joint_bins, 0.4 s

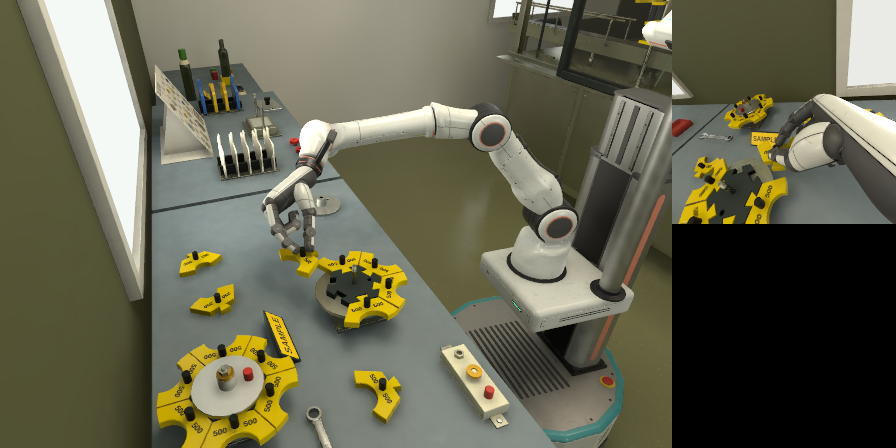R joints 11 33 64 38 77 -42, 790 103 127, -11 76 -64, 99 15 1, 0, tips 32 53 178, 31 82 175, 8 57 91, -14 53 83, -30 53 77. Torso joints 277. Camera 894 895 700, -19 -82 -55, -97 24 -3

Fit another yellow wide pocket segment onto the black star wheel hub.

103 121 138 131 122 129 0 128 128 128 128 128 128 128 128 128 128 128 128 128 128 128 128
